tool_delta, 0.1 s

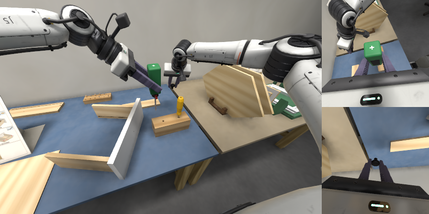R 73 320 599, -5 86 51, -100 -6 0, 30. L -17 197 370, 67 70 24, 23 12 -97, 42. Base. Camera 469, 0 64 77, 100 0 0

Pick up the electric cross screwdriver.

R523517473489497512471 L498494453500502517490 B500500500
